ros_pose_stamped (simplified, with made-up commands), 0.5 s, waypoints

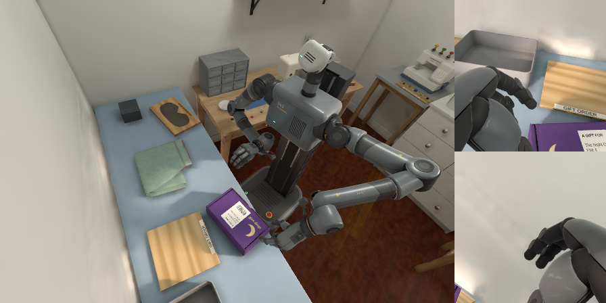R 408 -48 162, 87 -5 -49, 49 -1 87, 60, tips 17 9 123, 27 85 124, 6 85 124, -13 41 66. L 552 271 206, 4 -64 -77, -98 -19 11, 39, tips 16 -8 124, 27 -84 126, 6 -44 75, -13 -40 66. Base. Camera 905 352 1046, -45 -43 -78, -74 67 6
right_pose: {position: {x: 0.4077, y: -0.0477, z: 0.1615}, orientation: {x: 0.621, y: 0.598, z: 0.345, w: 0.371}}
right_gripper: {position: 0.0595}
right_thumb: {thumb_x: 0.0167, thumb_y: 0.0086, thumb_z: 0.1232}
right_index: {index_x: 0.0270, index_y: 0.0847, index_z: 0.1244}
right_middle: {middle_x: 0.0056, middle_y: 0.0847, middle_z: 0.1243}
right_ring: {ring_x: -0.0131, ring_y: 0.0406, ring_z: 0.0661}
left_pose: {position: {x: 0.5521, y: 0.2708, z: 0.2057}, orientation: {x: 0.736, y: -0.585, z: 0.226, w: 0.255}}
left_gripper: {position: 0.0395}
left_thumb: {thumb_x: 0.0165, thumb_y: -0.0080, thumb_z: 0.1240}
left_index: {index_x: 0.0269, index_y: -0.0842, index_z: 0.1255}
left_middle: {middle_x: 0.0056, middle_y: -0.0438, middle_z: 0.0751}
left_ring: {ring_x: -0.0131, ring_y: -0.0403, ring_z: 0.0664}
base: {forward: 0.0000, left: 0.0000, turn_left: 0.000}

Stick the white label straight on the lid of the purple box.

right_pose: {position: {x: 0.4077, y: -0.0478, z: 0.1614}, orientation: {x: 0.621, y: 0.598, z: 0.345, w: 0.371}}
right_thumb: {thumb_x: 0.0168, thumb_y: 0.0087, thumb_z: 0.1232}
right_index: {index_x: 0.0266, index_y: 0.0849, index_z: 0.1244}
right_middle: {middle_x: 0.0056, middle_y: 0.0846, middle_z: 0.1242}
right_ring: {ring_x: -0.0132, ring_y: 0.0406, ring_z: 0.0662}
left_pose: {position: {x: 0.5529, y: 0.2772, z: 0.2088}, orientation: {x: 0.736, y: -0.585, z: 0.224, w: 0.256}}
left_gripper: {position: 0.0394}
left_thumb: {thumb_x: 0.0166, thumb_y: -0.0081, thumb_z: 0.1240}
left_index: {index_x: 0.0267, index_y: -0.0844, index_z: 0.1255}
left_middle: {middle_x: 0.0056, middle_y: -0.0440, middle_z: 0.0754}
left_ring: {ring_x: -0.0132, ring_y: -0.0402, ring_z: 0.0665}
